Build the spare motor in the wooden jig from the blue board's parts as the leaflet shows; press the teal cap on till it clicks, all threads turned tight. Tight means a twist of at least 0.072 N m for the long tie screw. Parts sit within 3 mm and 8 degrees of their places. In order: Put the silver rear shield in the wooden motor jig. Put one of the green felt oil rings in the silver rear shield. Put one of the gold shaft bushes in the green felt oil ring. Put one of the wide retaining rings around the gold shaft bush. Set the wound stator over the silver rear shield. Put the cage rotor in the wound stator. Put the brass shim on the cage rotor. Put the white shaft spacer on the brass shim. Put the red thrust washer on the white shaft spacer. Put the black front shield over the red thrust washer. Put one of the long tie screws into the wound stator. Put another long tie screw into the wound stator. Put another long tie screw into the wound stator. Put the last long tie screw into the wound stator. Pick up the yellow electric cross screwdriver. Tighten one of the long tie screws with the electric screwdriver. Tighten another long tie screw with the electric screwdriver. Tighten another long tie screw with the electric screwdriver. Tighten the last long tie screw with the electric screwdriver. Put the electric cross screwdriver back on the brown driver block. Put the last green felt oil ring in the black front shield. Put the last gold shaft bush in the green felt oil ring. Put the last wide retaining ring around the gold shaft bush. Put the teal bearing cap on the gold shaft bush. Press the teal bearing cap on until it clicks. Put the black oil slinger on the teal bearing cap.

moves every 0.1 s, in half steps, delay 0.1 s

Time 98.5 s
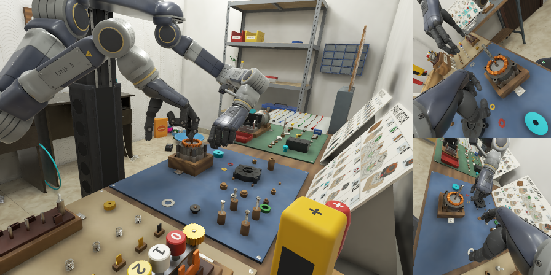C519 R477545386500600500592500540086t515496624i523597626m507597625r490540566l478539560e390535368 L512567420495600501568503573012t518472607i518434607m506456575r490460566l479461560e520517513

L514546500503530498500e504496456
L508538502502524499500e504494463
L504526502502516499500e501498473
L501516502502510499500
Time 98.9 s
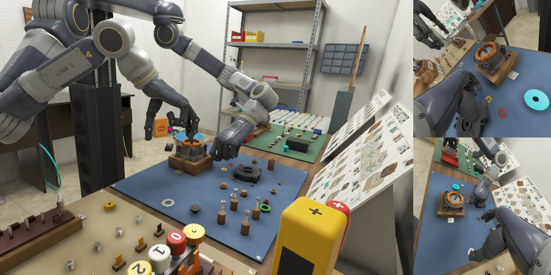C519 R477545386500600500592500540086t515496624i523597626m507597625r490540566l478539560e390535368 L515577420496600504582501558012t518472607i518434607m506456575r490460566l479461560e520517504

hold
L498502501500502500500
hold
hold
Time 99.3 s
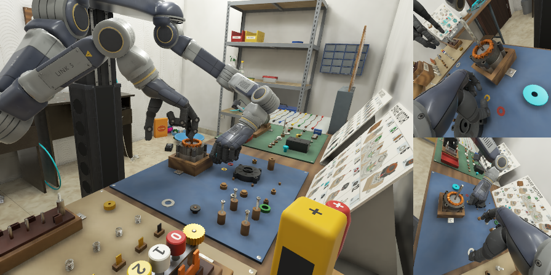C519 R477545386500600500592500540086t515496624i523597626m507597625r490540566l478539560e390535368 L515578420496600505584500555012t518472607i518434607m506456575r490460566l479461560e520517502

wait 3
L501510502t499503500i499497501
L504522502
L502526503
L499522503i500499500
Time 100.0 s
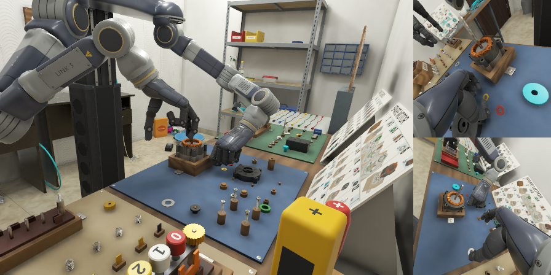C519 R477545386500600500592500540086t515496624i523597626m507597625r490540566l478539560e390535368 L516581420496600505584500555015t517474607i517432608m506456575r490460566l479461560e519518501

L499514503
hold
hold
hold
hold
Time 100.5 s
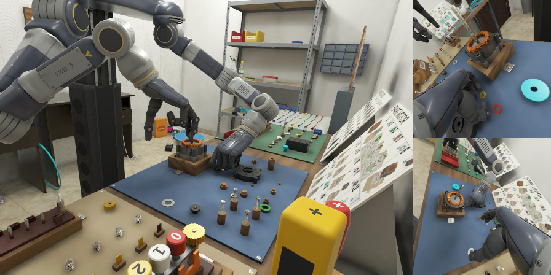C519 R477545386500600500592500540086t515496624i523597626m507597625r490540566l478539560e390535368 L516584420496600505584500555016t517475607i517431608m506456575r490460566l479461560e518519501

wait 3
Lt501495500i501505500
hold
Li500505500
Lt500498500i500505500
Li501505500
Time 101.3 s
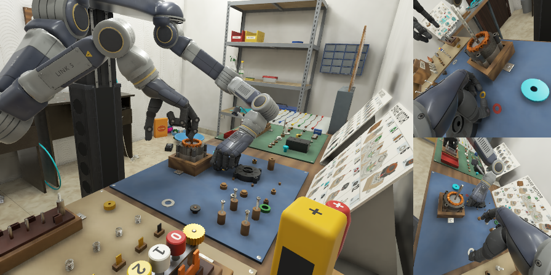C519 R477545386500600500592500540086t515496624i523597626m507597625r490540566l478539560e390535368 L516584420497600505584500555009t518470607i518437608m506457575r490460566l479461560e519519501

Lt500498500i501505500
Lt500497500i501505500
Li500503500
Lt500498498i500502498m500500499r500500499l500500499
Lt500497497i500504497m500500497r500500497l501500497
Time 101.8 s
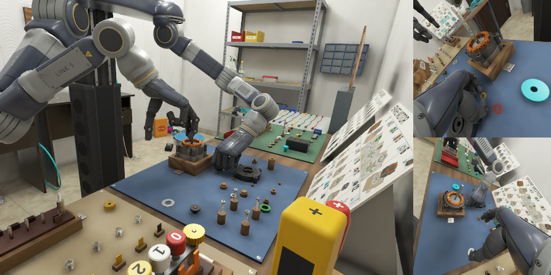C519 R477545386500600500592500540086t515496624i523597626m507597625r490540566l478539560e390535368 L516584420496600505584500555005t518469608i519441609m506457575r490460566l479461560e519519501

L499496503
L498488501t500496498i501506498m500500497r500500497l501499497
L498480501499496498500m500500497r500500497l501500497
L498474501499490498500
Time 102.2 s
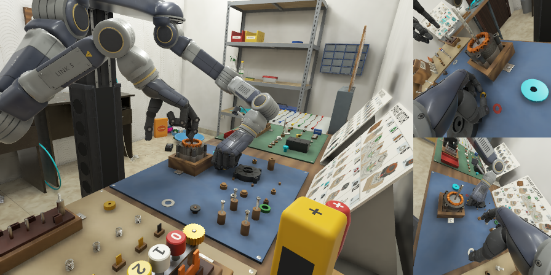C519 R477545386500600500592500540086t515496624i523597626m507597625r490540566l478539560e390535368 L516583420496600505584500555005t518468607i518440609m507456571r490460563l479461557e519519501

L495466503500484500500i501506497m500500497r500500497l500500498
L490456502501476502500e508490529
L482448503500470500500m500500497r500499498l500499498e507488539
L476442504500466500500e505490543
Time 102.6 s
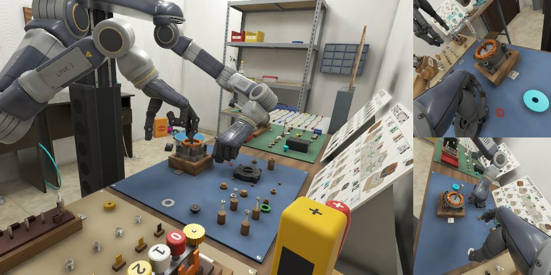C519 R477545386500600500592500540086t515496624i523597626m507597625r490540566l478539560e390535368 L515576420496600504576500565005t517468607i518441609m507456568r490460560l479461554e520518506

L472438505500464500500e502490542
L467440506500464500500i501506496m500499498r499499499l500499499e502490538
L462442505500464500500e501490533
L461444503498464501500e502488528
